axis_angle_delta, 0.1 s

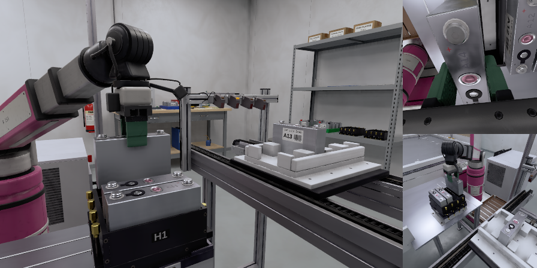R 277 -564 980, 0 0 -100, 1 -100 0, 40. Camera 169 -1057 1071, 47 87 -16, 88 -48 0

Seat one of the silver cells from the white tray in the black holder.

position: 0.1 -0.1 -0.1; rotation: 0.10 -0.05 -0.99 0.5; gripper: 3.0
